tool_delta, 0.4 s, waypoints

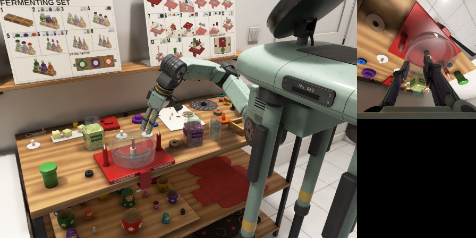R -95 490 943, -35 93 7, -35 -6 -94, 33. Base. Camera 632, 1 44 90, 100 -3 0

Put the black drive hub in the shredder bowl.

R538356468498510547500
